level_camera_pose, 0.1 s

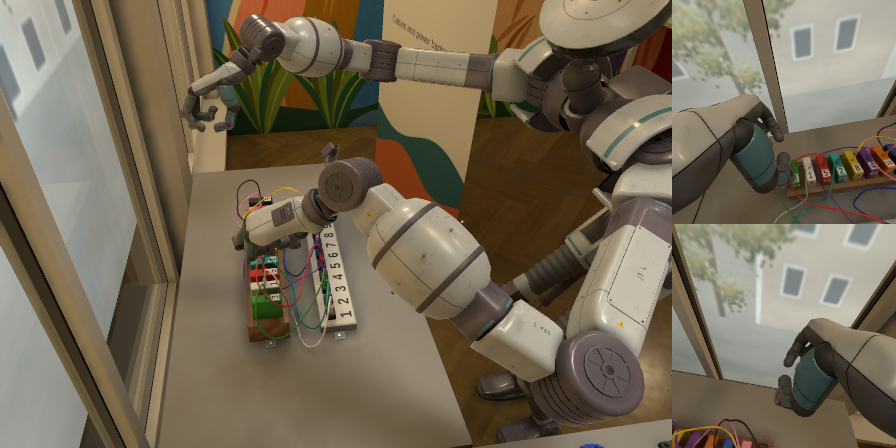R -300 582 1103, -7 93 -36, -100 -6 2, 7, tips 24 39 133, 26 78 135, 9 54 93. L -126 643 743, -16 92 35, 95 4 31, 10, tips 24 -36 133, 26 -80 135, 9 -54 93. Base. Camera 880, 0 61 79, 100 0 0
R425646526493593464400494502007t500500500i500500500m500500500 L469661436484592535595504531010t500500500i500500500m500500500 B500500500

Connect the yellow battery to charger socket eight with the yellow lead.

L471660429485592535595504531010
